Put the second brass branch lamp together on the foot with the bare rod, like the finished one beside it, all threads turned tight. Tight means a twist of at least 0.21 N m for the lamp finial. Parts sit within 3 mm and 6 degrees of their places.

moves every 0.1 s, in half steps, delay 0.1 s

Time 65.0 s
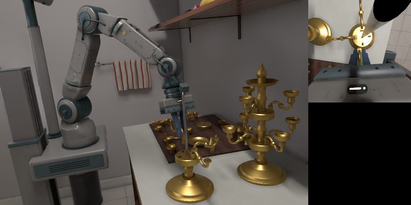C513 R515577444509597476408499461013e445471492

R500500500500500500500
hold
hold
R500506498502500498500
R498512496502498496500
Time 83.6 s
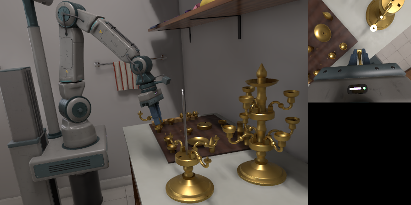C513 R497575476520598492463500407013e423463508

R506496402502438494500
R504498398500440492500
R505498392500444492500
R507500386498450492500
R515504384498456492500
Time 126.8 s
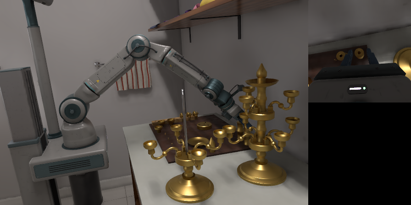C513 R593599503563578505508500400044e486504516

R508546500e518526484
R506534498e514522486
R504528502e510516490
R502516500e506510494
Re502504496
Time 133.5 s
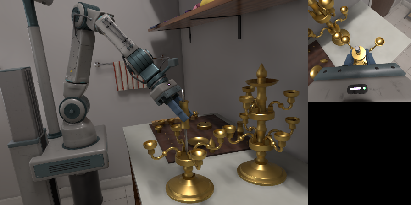C513 R520560432556577471455499411032e436467505

R500590500500500498500
R500576500
R500554500
R500534502
R500514500
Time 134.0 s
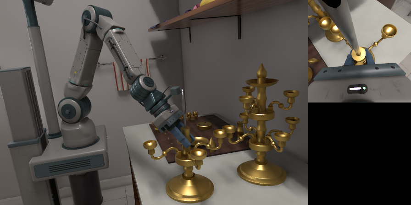C513 R520580432557577471455500411030e449472497

hold
hold
R500502500500500500514
hold
hold
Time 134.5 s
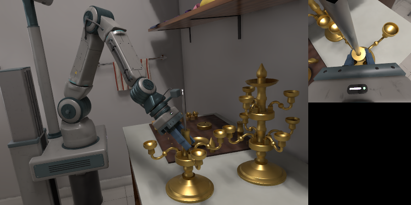C513 R520581432557577471455500411044e449472497

hold
R496496502
R484478508
R468456518502500502500
R460442528504500506500
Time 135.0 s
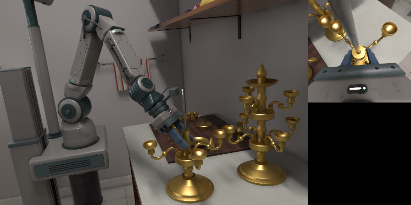C513 R518578433557577471455500411044e447471498

R460438532504500508500
R476446540506502510500
R506462554508502514500e480492550
R536480568510502520500
R560506574514504526500
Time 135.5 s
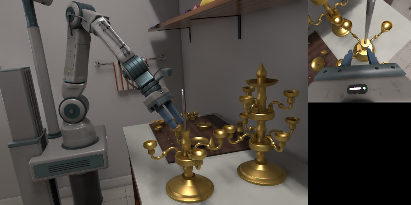C513 R514565443550583475454501411044e432465505

R568526572516504530500
R568542568518504532500
R566548566518504532500
R562552564518506532500
R560560562518504530500
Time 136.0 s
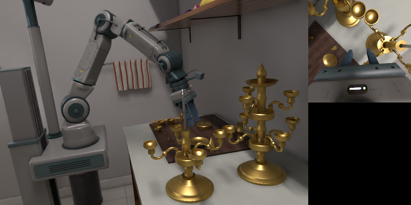C513 R532574462523597488450501413044e459478521

R554574552516504528500
R544584538514504524500e590578506
R524596516512502520500
R506598496510502514500
R492586478506502508500
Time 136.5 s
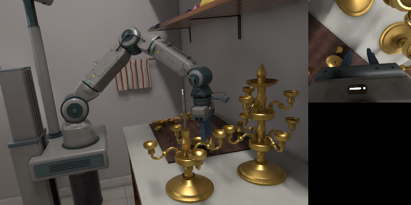C513 R541594470503600498448500415044e477493523

R486564476502500504500
R490534486
R496510494500500500500
R500500500
hold
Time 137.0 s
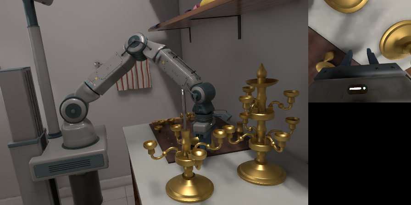C513 R539605467500600500447500415044e484500518

hold
R498502500500500500540
R494522498500500500540
R492544496500500500540
R490556494500500500533
R490552492e518526494
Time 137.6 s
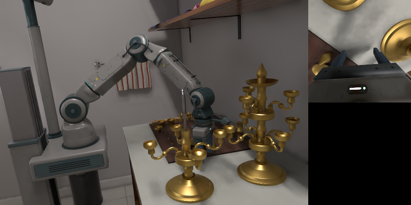C513 R538611466500600500447500415099e485502517

R492540492
R494530492
R494514488
R490506486
R490500484
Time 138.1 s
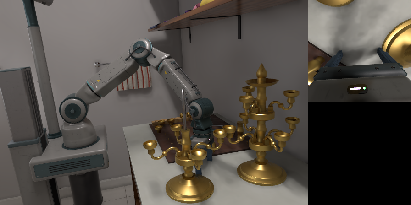C513 R536619464500600500447500415109e488506515

R488500482
R486502478
R484502474
R484502474
R486502474
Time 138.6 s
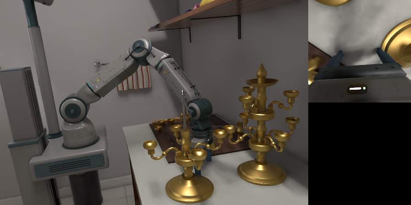C513 R534618462501600501448501415107e488505513

hold
hold
R496502490
R498494494500498502491
R506470508500492500500
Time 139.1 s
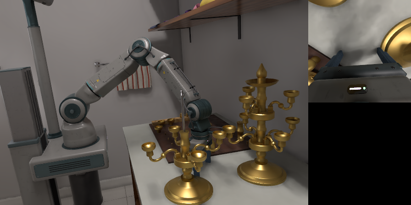C513 R533618460500600501447500415098e488505512

R516442534504486498500
R523420562506478498500
R525416578510470498500
R525418588514462496500
R523424592516456494500e460458516
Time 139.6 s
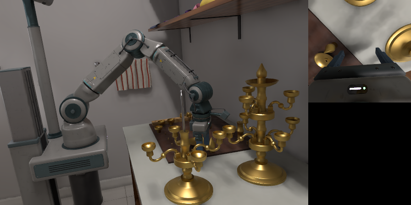C513 R538602473501600506463506407098e481497516

R521432596518448490500e464462510
R521442598520442488500
R521452596522438484500
R520464592522438482500
R520474592520438478500
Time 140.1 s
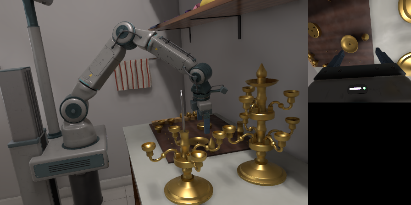C513 R544586500504596526518525405098e471487517

R520480594520440476500
R520484594520440472500
R522488594520442470500
R522492598520442468500e506506498
R522498604520444466500
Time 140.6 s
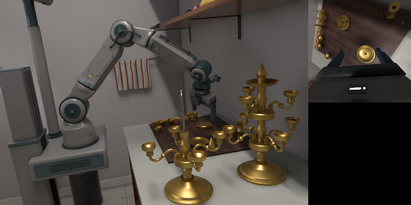C513 R548583521508590544565529429098e470485514

R523508610518446464500
R525516612516450464500
R525530610514458468500
R523546604514466472500
R518566592510472476500
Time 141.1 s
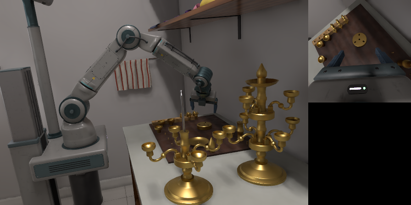C513 R554587549510580560594512468098e475490515

R514576576508478480500e542550514
R510576558506486484500e538548514
R506564538504492490500
R502536516502496494500
hold
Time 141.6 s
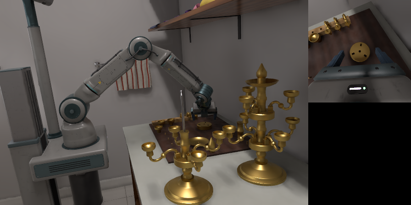C513 R557605565511574566599500484098e485503518

hold
hold
R502524510500504502500
R502544520500506502500
R502552522
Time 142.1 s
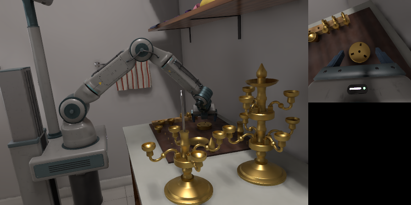C513 R557609567512574566598501482098e487505519

R504538516
R502522506
hold
R500500500
hold
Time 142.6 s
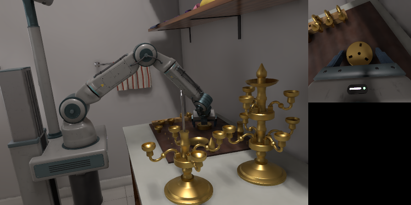C513 R558614569512574566598501481098e489508519

R500500500500500500460
R500500500500500500460
R500500500500500500460
R500500500500500498490
R500494500500502500490
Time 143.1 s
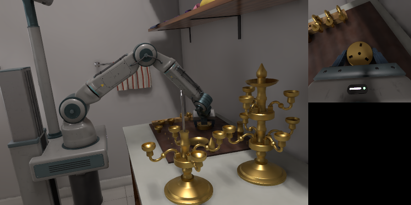C513 R557614569512574566598501481079e489508519

R500468498500502500490
R498436494500502500500
R490410470498506500500
R482404444496510502500
R478408422496514504500e440428482
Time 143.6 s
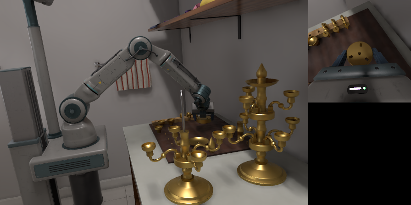C513 R556602565514575564597500477079e484501519

R474418412496518504500e440434480
R472430406494520504500e440438478
R471434400494524504500e438442476
R472436398494528504500
R471438398492532504500
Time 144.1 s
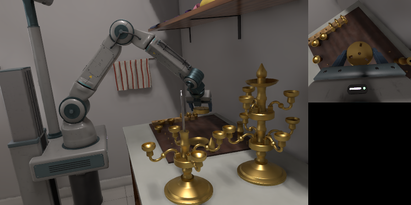C513 R549582540524579556591502458079e465482512

R471438400492536506500
R471440402492538506500
R474444408494540504500
R476446412494542502500
R478448414494542500500
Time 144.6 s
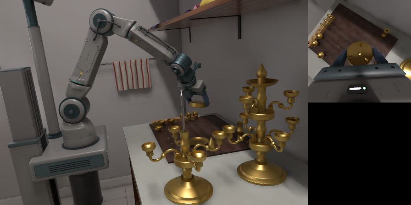C513 R543569518536583542574502433079e452473510

R478448416496540500500
R478450418498540498500
R480450418498540496500
R478448418498540496500
R478446416498540496500
